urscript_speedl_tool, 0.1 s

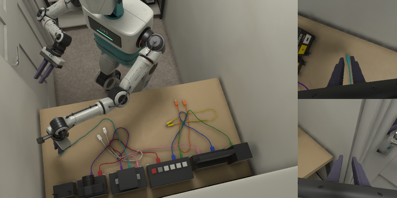R -523 1306 628, -57 50 -65, -76 0 65, 28. L -384 1354 258, -22 95 -21, -68 1 74, 20. Base. Camera 2255, 5 93 37, 100 -5 0

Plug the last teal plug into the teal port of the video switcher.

speedl(in_tool([0.000, 0.000, 0.000, 0.00, 0.00, 0.00]), a=5) # right
rq_move(200) # right
speedl(in_tool([-0.042, -0.005, 0.132, 0.00, 0.00, 0.00]), a=5) # left
rq_move(216) # left
set_base([0.000, 0.000, 0.00])
